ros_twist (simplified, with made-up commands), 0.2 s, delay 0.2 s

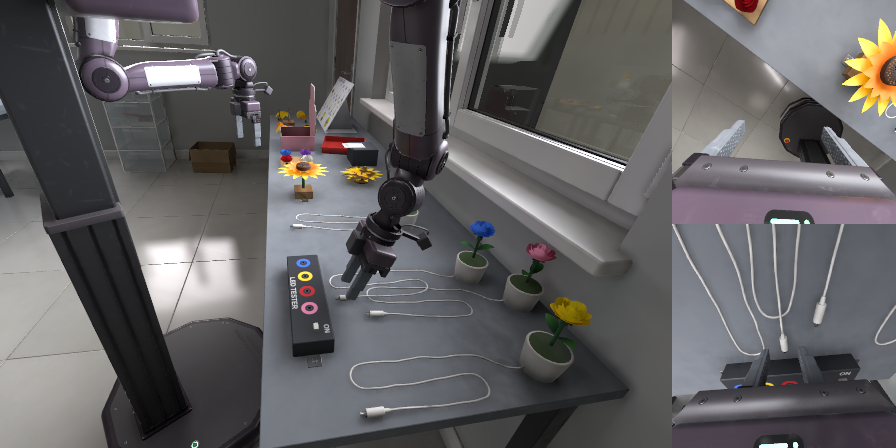R 247 -391 39, -31 19 -93, -52 -85 0, 40. L 367 249 167, 0 0 -100, 0 -100 0, 110. Base. Camera -102 -720 456, 58 64 -50, 76 -65 5

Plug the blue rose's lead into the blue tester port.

right_twist: {linear: {x: -0.002, y: 0.000, z: -0.001}, angular: {x: 0.03, y: 0.01, z: 0.01}}
right_gripper: {position: 0.026}
left_twist: {linear: {x: 0.000, y: 0.000, z: 0.000}, angular: {x: 0.00, y: 0.00, z: 0.00}}
left_gripper: {position: 0.110}
cmd_vel: {linear: {x: 0.000, y: 0.000}, angular: {z: 0.00}}
